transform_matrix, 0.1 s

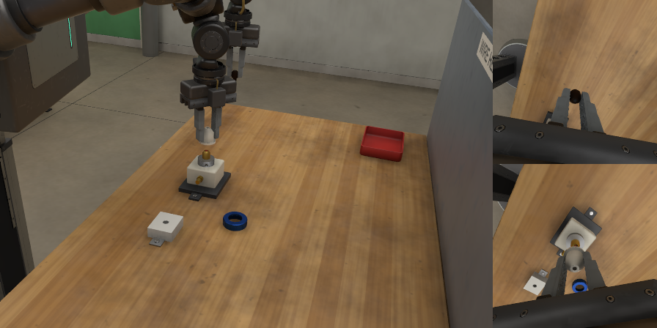R 452 10 133, 0 -1 -100, 79 62 -1, 27. L 480 270 195, 0 0 -100, 100 0 0, 17. Base. Camera 603 -946 575, -6 88 -47, 99 10 6
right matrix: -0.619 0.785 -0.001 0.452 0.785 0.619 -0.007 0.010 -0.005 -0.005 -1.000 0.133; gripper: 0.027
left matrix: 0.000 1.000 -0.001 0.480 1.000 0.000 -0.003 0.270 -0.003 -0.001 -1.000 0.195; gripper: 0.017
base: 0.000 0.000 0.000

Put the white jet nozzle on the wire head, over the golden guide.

right matrix: -0.619 0.785 0.001 0.450 0.785 0.619 -0.002 0.018 -0.002 0.000 -1.000 0.133; gripper: 0.021
left matrix: 0.000 1.000 -0.001 0.480 1.000 0.000 -0.002 0.269 -0.002 -0.001 -1.000 0.196; gripper: 0.011
